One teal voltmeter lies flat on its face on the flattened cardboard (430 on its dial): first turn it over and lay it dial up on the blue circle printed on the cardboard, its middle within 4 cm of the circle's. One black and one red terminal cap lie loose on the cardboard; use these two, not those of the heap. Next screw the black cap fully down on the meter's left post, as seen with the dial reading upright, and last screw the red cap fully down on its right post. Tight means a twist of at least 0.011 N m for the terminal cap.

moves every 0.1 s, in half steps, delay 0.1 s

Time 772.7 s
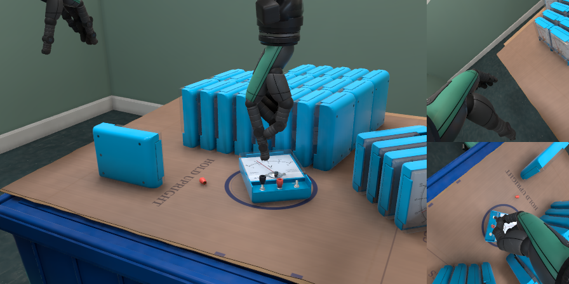C522 R529561414559580494420560507000t533578595i529606624m505540564r490538559l478538554e474492353 L424539483500600499446499416096t515512623i521394624m504394625r487393622l472396602e346545472

R481500534501384501500
R474498528503384500500
R471498522501392501500
R479498513500432500500
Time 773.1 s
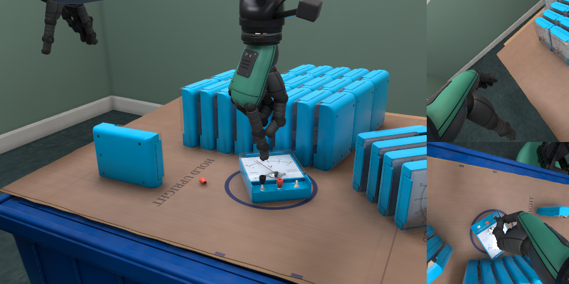C522 R524562421545580539439560448000t533578595i529606624m505540564r490538559l478538554e474493349 L424539483500600499446499416096t515512623i521394624m504394625r487393622l472396602e346545472

R493498507500472500500
R499500501
hold
R499502499
R500510500
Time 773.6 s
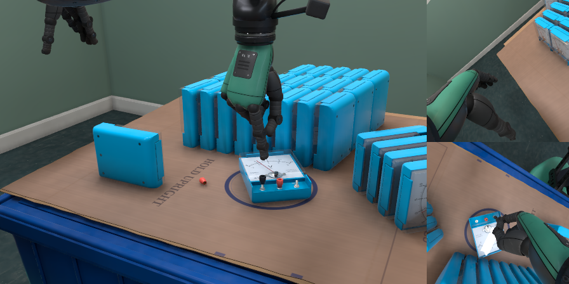C522 R523562422540580545446560441000t533578595i529606624m505540564r490538559l478538554e474493348 L424539483500600499446499416096t515512623i521394624m504394625r487393622l472396602e346545472

R500518500
R500524500
R499522499499502499500
R499514499
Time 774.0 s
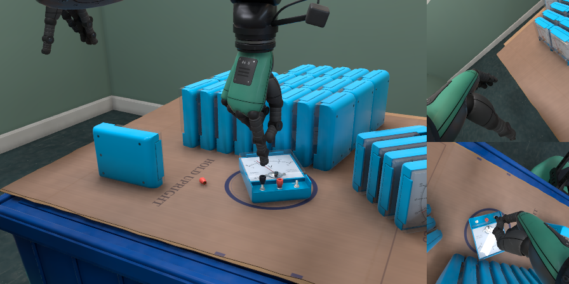C522 R523566422540580544446560441000t533578595i529606624m505540564r490538559l478538554e474494349 L424539483500600499446499416096t515512623i521394624m504394625r487393622l472396602e346545472

hold
hold
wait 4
R499498501
hold
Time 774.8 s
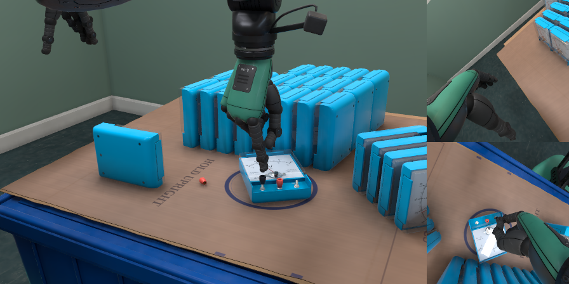C522 R523567422541580544446560441000t533578595i529606624m505540564r490538559l478538554e474494349 L424539483500600499446499416096t515512623i521394624m504394625r487393622l472396602e346545472

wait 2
R499500499
R499504499
R500508500503500500500
R500510500
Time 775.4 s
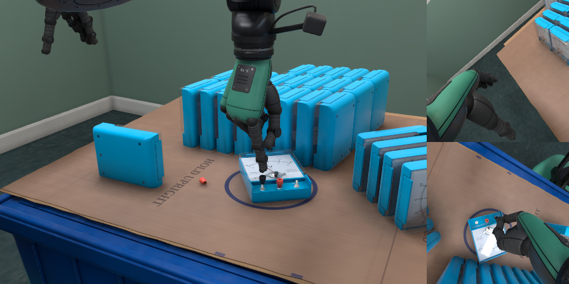C522 R522568423541580544446560441000t533578595i529606624m505540564r490538559l478538554e474495349 L424539483500600499446499416096t515512623i521394624m504394625r487393622l472396602e346545472

R501508499500498500500
R500508500500498500500
R500510500i500504497
R500500500500500500500i501504497
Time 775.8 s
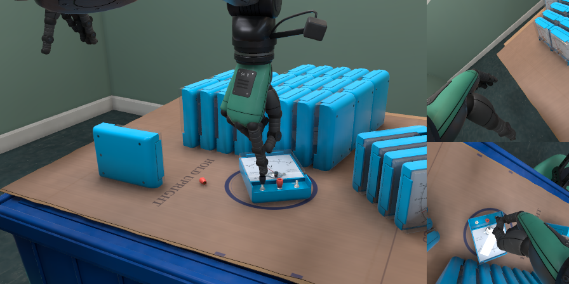C522 R522569423540580545446560441000t533578595i528605624m505540564r490538559l478538554e474495349 L424538482500600499446499416096t515512623i521394624m504394625r487393622l472396602e346545472

R501498499i500505496
Ri500506495
hold
Ri501504497
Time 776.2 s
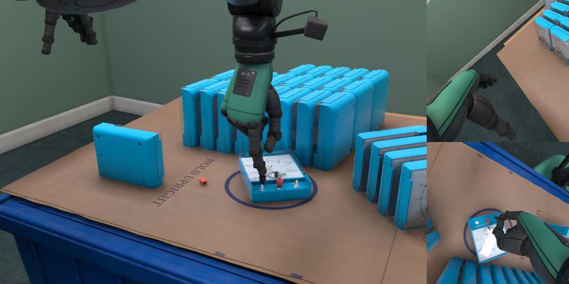C522 R523568422540580544446560441000t533578595i528609620m505540564r490538559l478538554e474495349 L424539483500600499446499416096t515512623i521394624m504394625r487393622l472396602e346545472

Ri501504498
R500500500i501505498
R501504501i501505498
R504508501501508499500
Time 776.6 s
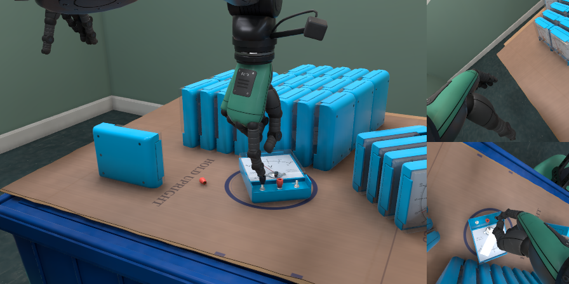C522 R523568423540580545446560441000t533578595i529612619m505540564r490538559l478538554e474495349 L424539483500600499446499416096t515512623i521394624m504394625r487393622l472396602e346545472

R517508491501550499500
R529510478500596500500i500502499
R532510467500622500500i500502500
R526508461501626499500
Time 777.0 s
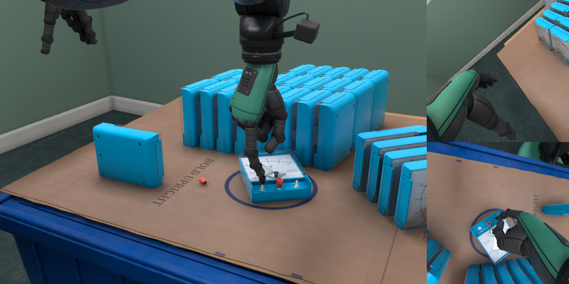C522 R528569418557580517423559477000t533578595i530612619m505540564r490538559l478538554e474494353 L424539482500600499446499416096t515512623i521394624m504394625r487393622l472396602e346545472

R517508456501628496500i499502500
R507508452500628497500i499500501
R497508451500628497500
R489508454498626496500i499500501
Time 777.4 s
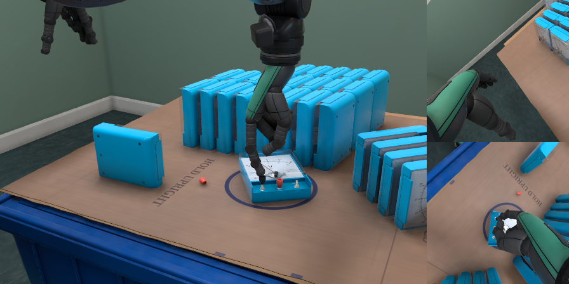C522 R529569407548581466434559546000t533578595i529610621m505540564r490538559l478538554e474494353 L424539483500600499446499416096t515512623i521394624m504394625r487393622l472396602e346545472

R479508458498628496500i499499501
R469508463497628497500i500499501
R464508471497628497500
R460508478496626499500i501500500
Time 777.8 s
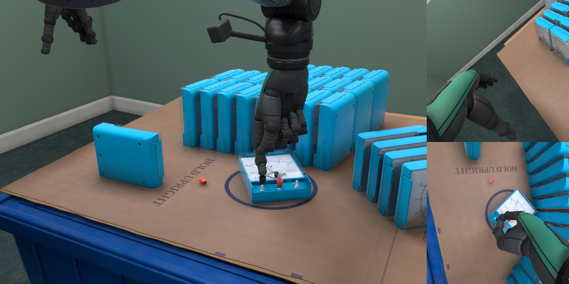C522 R522569400504581442494558581000t533578595i528609622m505540564r490538559l478538554e474493346 L424539483500600499446499416096t515512623i521394624m504394625r487393622l472396602e346545472

R454508490496626499500i501501500
R452508498494628500500e489494465
R454508508494628500500e491490475
R458508518494628503500i501500500
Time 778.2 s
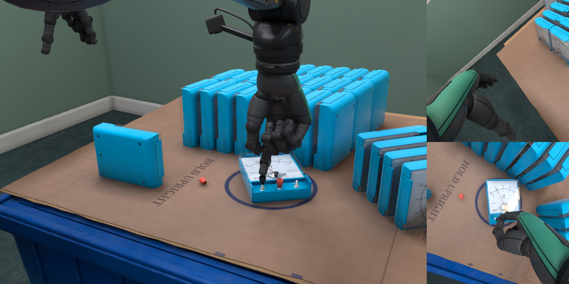C522 R511569401457582462560558556000t533578595i528610622m505540564r490538559l478538554e472493338 L424539482500600499446499416096t515512623i521394624m504394625r487393622l472396602e346545472

R465510528496626504500
R471510533496626504500
R480510539496626504500i501500499
R487510543497628506500
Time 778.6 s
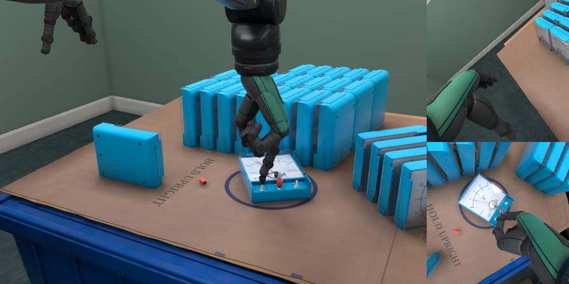C522 R505569409443581510581558489000t533578595i529610622m505540564r490538559l478538554e470490337 L424538482500600499446499416096t515512623i521394624m504394625r487393622l472396602e346545472

R500510544497628506500i501501499
R510510542499626504500e498464548
R518510539500626506500e499466554
R526510533503628506500
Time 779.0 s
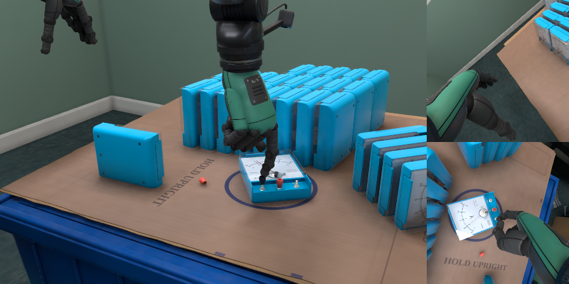C522 R508568420472581552542559431000t533578595i529611621m505540564r490538559l478538554e470483345 L424539482500600499446499416096t515512623i521394624m504394625r487393622l472396602e346545472

R535510525503628506500i500499500
R539510517503618503500
R526510511503578503500i499498501
Ri499500501
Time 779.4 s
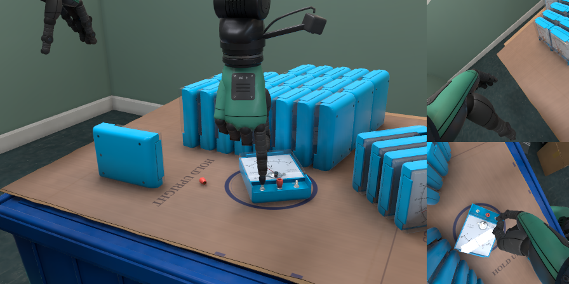C522 R517569424516580557480559422000t533578595i529608622m505540564r490538559l478538554e469479355 L424539483500600499446499416096t515512623i521394624m504394625r487393622l472396602e346545472

hold
R501508501i499501500
Ri500503499
hold
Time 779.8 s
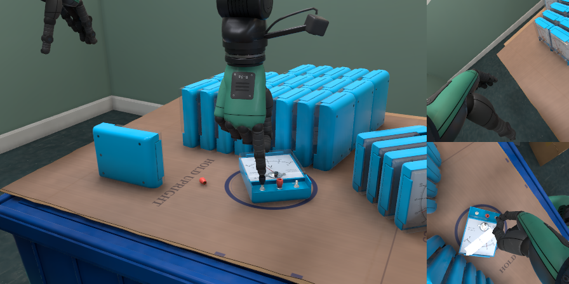C522 R517568424516580557480560422000t533578595i529607622m505540564r490538559l478538554e469479356 L424538482500600499446499416096t515512623i521394624m504394625r487393622l472396602e346545472

R500500500i500504499
R496490496504492501500
R483488492504452501500i500504499
R469490487503406500500i500501499
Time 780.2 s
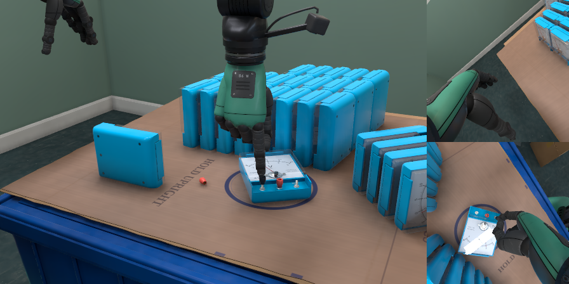C522 R514567423503580560497560420000t533578595i529612621m505540564r490538559l478538554e469480352 L424539483500600499446499416096t515512623i521394624m504394625r487393622l472396602e346545472

R463496478501380501500i500499500e502520449 L499498499
R465498473500374500500e502524452
R474502467500374500500i500499500e502528455
R481500462500374500500
